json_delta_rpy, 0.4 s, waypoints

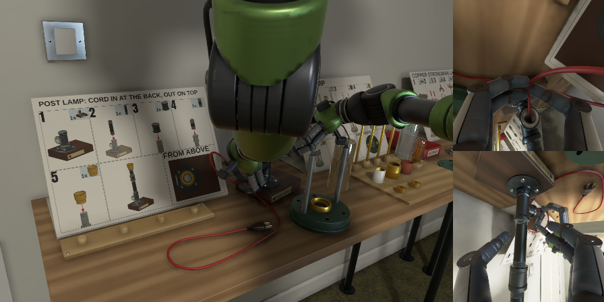R 552 -214 158, 42 69 -59, -89 44 -12, 60, tips 0 -39 145, 12 38 146, -12 38 147. L 569 -98 53, 39 -28 -88, 90 30 30, 0, tips 0 8 130, 12 -7 131, -12 -8 131. Base. Camera -97 335 451, 81 -46 -36, -48 -88 5

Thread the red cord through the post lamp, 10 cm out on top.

{"right": {"position": {"x": 0.3, "y": -0.4, "z": -0.3}, "thumb": {"thumb_x": 0.0, "thumb_y": 0.1, "thumb_z": 0.2}, "index": {"index_x": 0.0, "index_y": 0.5, "index_z": 0.4}, "middle": {"middle_x": 0.0, "middle_y": 0.4, "middle_z": 0.2}}, "left": {"position": {"x": 8.6, "y": -26.5, "z": 5.6}, "rotation": {"roll": -9.1, "pitch": -0.3, "yaw": -5.2}, "thumb": {"thumb_x": 0.0, "thumb_y": -7.7, "thumb_z": -4.3}, "index": {"index_x": 0.0, "index_y": 4.8, "index_z": -2.7}, "middle": {"middle_x": 0.0, "middle_y": 6.0, "middle_z": -3.0}}, "base": {"forward": 0.1, "left": -0.1, "turn_left": 0.0}}
